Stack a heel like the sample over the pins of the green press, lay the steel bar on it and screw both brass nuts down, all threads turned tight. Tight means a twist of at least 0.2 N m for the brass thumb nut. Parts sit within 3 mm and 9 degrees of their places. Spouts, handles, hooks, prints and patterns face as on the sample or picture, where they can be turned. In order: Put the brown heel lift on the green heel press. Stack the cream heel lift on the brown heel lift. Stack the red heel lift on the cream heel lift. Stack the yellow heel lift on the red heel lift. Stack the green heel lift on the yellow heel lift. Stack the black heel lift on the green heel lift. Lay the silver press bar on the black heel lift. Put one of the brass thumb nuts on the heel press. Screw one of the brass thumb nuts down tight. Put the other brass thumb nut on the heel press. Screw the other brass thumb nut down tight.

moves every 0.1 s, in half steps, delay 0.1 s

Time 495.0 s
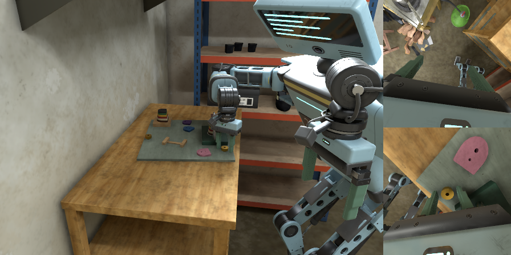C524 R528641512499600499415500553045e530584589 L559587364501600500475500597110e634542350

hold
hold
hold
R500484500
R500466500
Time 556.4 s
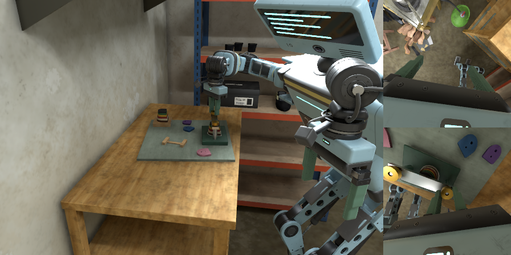C524 R520620559499600500454500589027e564578622 L559587364501600500475500597110e634542350

R500506500500616500500
R500506500500616500500
R500506500500616500500
R500506500500616500500
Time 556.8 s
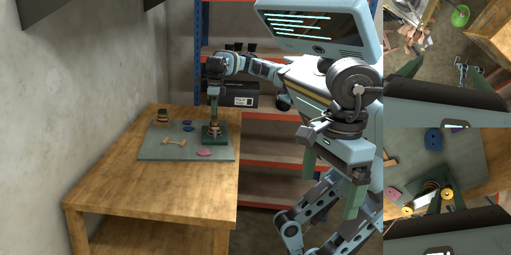C524 R520620559499600500536500593027e564577621 L559587364501600500475500597110e634542351

R501506502500616500500
R501506502500616500500
R501506502500616500500e504496502 Le500502500
R501506502500616500500
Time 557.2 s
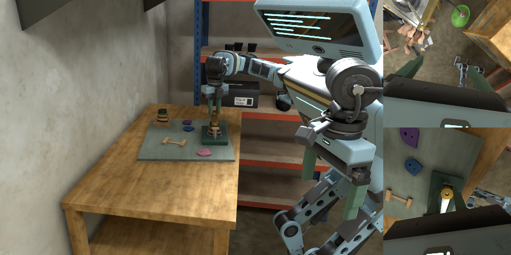C524 R520620559500600500594500534027e564578621 L559587364501600500475500597110e634542351

R501506502500616500500
R501506502500616500500
R501506502500616500500
R501506502500616500500
